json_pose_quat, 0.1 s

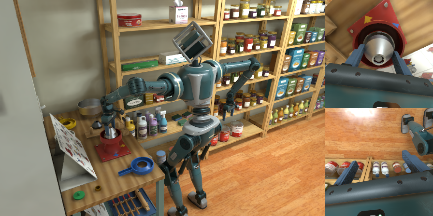R -4 -449 756, -1 0 -100, 0 100 0, 110. L 237 540 933, -1 -1 -100, -50 87 0, 69. Base. Camera -937 1218 1751, 65 -62 -45, -69 -72 0
{"right": {"position": [-0.004, -0.449, 0.756], "rotation": [0.003, 0.000, -1.000, -0.002], "gripper": 0.110}, "left": {"position": [0.237, 0.540, 0.933], "rotation": [0.007, 0.258, -0.966, 0.003], "gripper": 0.069}, "base": [0.000, 0.000, 0.000]}

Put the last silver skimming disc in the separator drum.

{"left": {"position": [0.236, 0.540, 0.920], "rotation": [0.006, 0.258, -0.966, 0.002], "gripper": 0.057}}
